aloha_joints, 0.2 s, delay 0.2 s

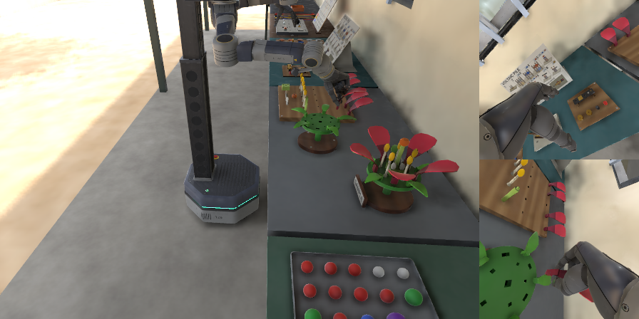R joints 78 79 -86 66 110 -56 -90, 552 -491 1018, 39 -24 -89, 52 85 0, 4, tips 15 33 123, 16 58 125, 6 45 63, -10 43 56, -22 41 51. L joints -17 99 82 122 -66 -101 -102, 370 370 1112, -1 0 -100, -100 0 1, 96, tips 15 12 123, 21 -106 124, 4 -106 125, -13 -107 122, -28 -104 102. Torso joints 650. Base. Camera 272 -1591 1519, -8 81 -58, 100 9 -2
[-0.297, 1.724, 1.427, 2.137, -1.151, -1.770, -1.778, 1.00, 0.015, 0.012, 0.123, 0.021, -0.106, 0.124, 0.004, -0.106, 0.125, -0.013, -0.107, 0.122, -0.028, -0.104, 0.102, 1.357, 1.372, -1.493, 1.159, 1.917, -0.983, -1.569, 0.04, 0.015, 0.033, 0.123, 0.016, 0.058, 0.125, 0.006, 0.045, 0.063, -0.010, 0.043, 0.056, -0.022, 0.041, 0.051, 0.650, 0.000, 0.000, 0.000]

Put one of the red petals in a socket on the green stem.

[-0.295, 1.724, 1.427, 2.135, -1.152, -1.770, -1.777, 1.00, 0.015, 0.012, 0.123, 0.021, -0.106, 0.124, 0.004, -0.106, 0.125, -0.013, -0.107, 0.122, -0.028, -0.104, 0.102, 1.398, 1.312, -1.495, 1.045, 1.921, -0.956, -1.676, 0.00, 0.016, 0.042, 0.121, 0.017, 0.049, 0.122, 0.006, 0.045, 0.063, -0.010, 0.043, 0.056, -0.021, 0.041, 0.051, 0.649, 0.000, 0.000, 0.000]
